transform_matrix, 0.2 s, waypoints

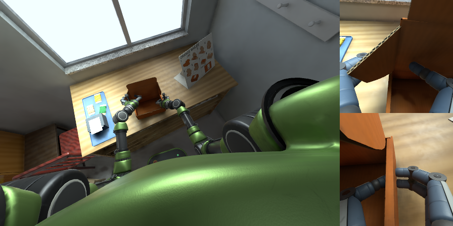R 596 -99 811, 78 6 -62, 8 -100 0, 4, tips 0 -16 128, 12 5 130, -12 5 129. L 610 126 931, 90 4 -44, 4 -100 -1, 46, tips 0 31 130, 12 -30 131, -12 -34 132. Base. Camera 85 -17 1647, 40 -12 -91, -29 -96 0
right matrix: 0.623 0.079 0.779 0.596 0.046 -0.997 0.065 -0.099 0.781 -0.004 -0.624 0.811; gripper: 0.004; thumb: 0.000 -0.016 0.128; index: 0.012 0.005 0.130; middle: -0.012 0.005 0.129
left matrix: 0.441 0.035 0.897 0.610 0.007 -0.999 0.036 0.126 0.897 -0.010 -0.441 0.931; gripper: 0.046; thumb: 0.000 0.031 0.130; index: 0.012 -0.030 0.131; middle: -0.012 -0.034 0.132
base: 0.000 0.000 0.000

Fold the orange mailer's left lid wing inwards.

right matrix: 0.573 0.075 0.816 0.595 0.045 -0.997 0.060 -0.097 0.818 0.003 -0.575 0.800; gripper: 0.000; thumb: 0.000 -0.002 0.119; index: 0.012 -0.006 0.123; middle: -0.012 -0.004 0.123
left matrix: 0.438 0.075 0.896 0.600 0.032 -0.997 0.068 0.099 0.898 -0.001 -0.439 0.931; gripper: 0.043; thumb: 0.000 0.032 0.130; middle: -0.012 -0.028 0.130
